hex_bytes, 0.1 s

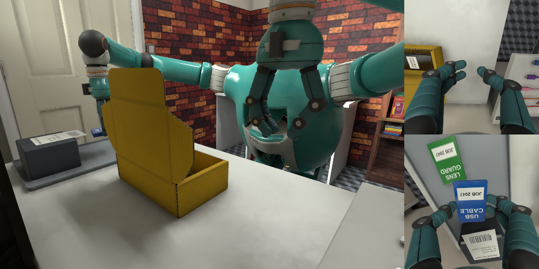R -291 173 645, 0 100 0, 55 0 -84, 50, tips 0 -35 145, 12 33 146, -12 32 147. L 121 93 331, 0 100 -1, 72 -1 -70, 19, tips 0 19 145, 12 -18 146, -12 -18 147. Base. Camera 252, 0 30 96, 100 2 0

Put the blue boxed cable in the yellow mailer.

8A29167DD7FA7FA7BAB89800800800800800800800800800800800800800800800D91800800800800800800800800800800800800
